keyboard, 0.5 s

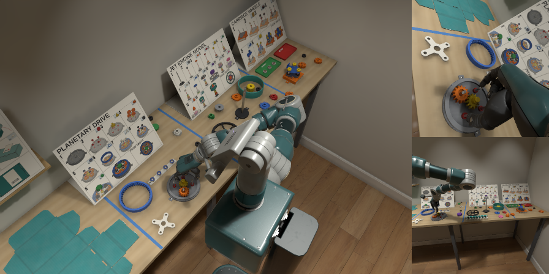R -78 1250 753, 0 100 -1, -99 0 -11, 38, tips 15 10 124, 15 83 125, 6 43 74, -10 40 66, -22 39 59. Base. Camera 1351, 0 79 61, 100 0 0

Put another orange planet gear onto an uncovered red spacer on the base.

> x1 B -17 -55 -0.1
